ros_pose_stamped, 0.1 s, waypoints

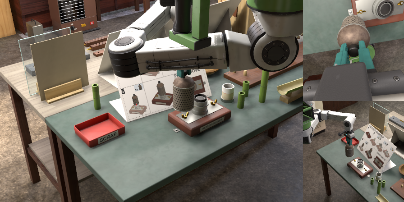R 719 -46 270, 0 0 -100, 1 -100 0, 23. Base. Camera -251 776 911, 70 -49 -51, -59 -81 -3
pose: {position: {x: 0.7187, y: -0.0459, z: 0.2696}, orientation: {x: -1.000, y: -0.006, z: -0.002, w: 0.000}}
gripper: {position: 0.0234}
base: {forward: 0.0000, left: 0.0000, turn_left: 0.000}

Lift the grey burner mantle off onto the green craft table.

pose: {position: {x: 0.6871, y: 0.0667, z: 0.2322}, orientation: {x: -1.000, y: 0.000, z: 0.000, w: 0.000}}
gripper: {position: 0.0149}
base: {forward: 0.0004, left: 0.0004, turn_left: 0.001}
